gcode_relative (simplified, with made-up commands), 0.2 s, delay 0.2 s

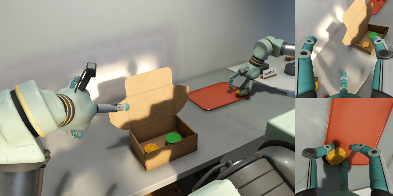R 600 -346 34, 28 28 -92, 94 -29 19, 52, tips 0 -36 147, 26 15 146, -30 20 147. L 389 382 295, 74 -45 -50, -53 -85 -2, 142, tips 0 82 147, 71 -41 147, -71 -41 147. Base. Camera -84 423 554, 81 -32 -48, -42 -90 -10

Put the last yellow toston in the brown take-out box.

T1 G91 G1 X-0.5 Y0.0 Z1.5 A0.0 B0.0 C0.0 S37.5
